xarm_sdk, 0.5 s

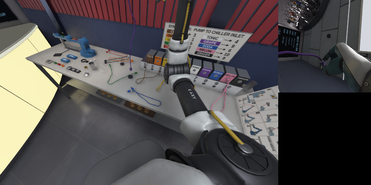R 578 -233 722, 96 22 19, -30 74 61, 2, tips 16 34 124, 16 57 125, 7 45 63, -10 43 56, -22 42 51. Base. Head -25 48. Camera 79 -38 600, 58 -28 -76, -42 -91 1
arm.set_servo_cartesian([578.1, -232.8, 722.3, 72.4, 50.6, 89.5])
arm.set_gripper_position(18)
arm.move_thumb(15.7, 34.3, 124.1)
arm.move_index(15.9, 57.4, 125.4)
arm.move_middle(6.9, 45.1, 62.7)
arm.move_ring(-9.9, 42.8, 55.7)
arm.move_little(-21.9, 42.1, 50.5)
base.move(0.0, 0.0, 0.0)
head.move(-25.0, 48.0)

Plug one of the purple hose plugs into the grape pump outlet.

arm.set_servo_cartesian([579.0, -227.4, 722.7, 72.5, 50.8, 89.6])
arm.set_gripper_position(0)
arm.move_thumb(21.4, 68.4, 108.0)
arm.move_index(22.9, 25.3, 107.6)
arm.move_middle(6.9, 45.1, 62.6)
arm.move_ring(-10.1, 43.0, 55.6)
arm.move_little(-21.5, 42.1, 50.4)
base.move(3.7, -30.8, -5.4)
